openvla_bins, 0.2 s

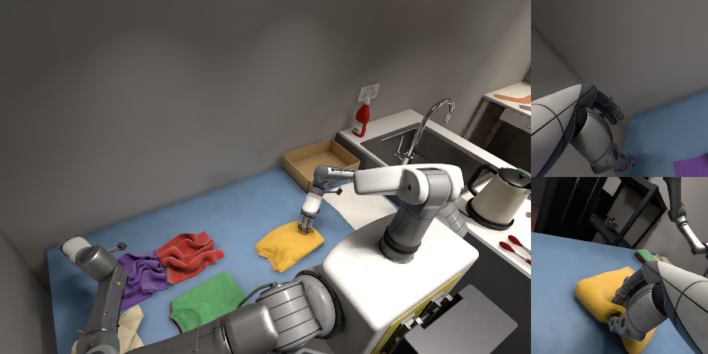R 183 217 1353, -14 85 51, -44 40 -80, 18, tips 16 33 134, 25 68 135, 7 68 135, -11 68 131. L -613 264 1054, -37 54 76, 73 67 -12, 57, tips 13 -14 134, 25 -87 136, 7 -88 135, -11 -88 131. Base. Camera 1081, 5 -75 -66

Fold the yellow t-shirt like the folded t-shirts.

129 127 128 132 131 128 56 128 127 128 128 130 128 128 129 128 128 130 128 139 125 127 124 138 130 135 128 127 128 128 128 128 128 128 128 128 129 128 128 128 128
